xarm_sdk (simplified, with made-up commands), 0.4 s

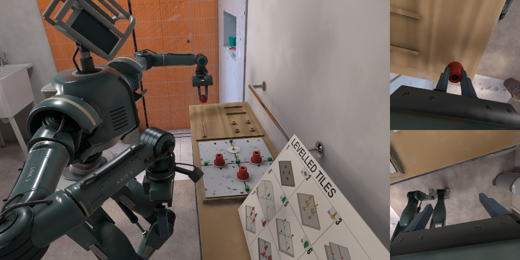R 319 -286 128, -1 0 -100, 16 -99 0, 110. L 296 654 83, 1 1 -100, -98 -20 -2, 25. Base. Camera 494 -786 635, -16 87 -46, 99 15 -5
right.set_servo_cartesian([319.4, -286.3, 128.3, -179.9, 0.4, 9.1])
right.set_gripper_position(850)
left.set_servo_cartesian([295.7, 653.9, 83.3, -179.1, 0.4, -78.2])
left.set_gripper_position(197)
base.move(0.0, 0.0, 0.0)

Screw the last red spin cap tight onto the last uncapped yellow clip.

right.set_servo_cartesian([319.5, -286.3, 128.5, -179.9, 0.4, 9.1])
left.set_servo_cartesian([319.6, 594.5, 105.0, -179.5, 0.4, -64.1])
left.set_gripper_position(133)
base.move(0.0, -0.1, 0.0)
